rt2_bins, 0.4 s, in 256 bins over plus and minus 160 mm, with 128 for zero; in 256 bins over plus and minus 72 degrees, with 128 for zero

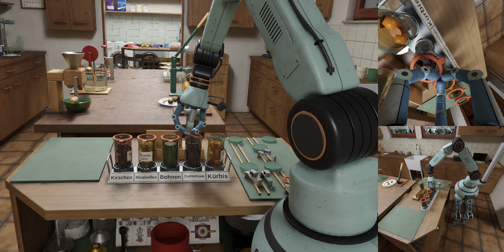R 6 -501 141, 26 3 -96, 96 12 27, 4, tips 0 -12 133, 8 5 132, -8 5 132. Base. Camera 407 341 465, -42 -86 -30, -90 43 3

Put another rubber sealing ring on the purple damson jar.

0 130 128 122 126 140 128 255 128 127 129 128 130 129 127 129 128 128 128 128
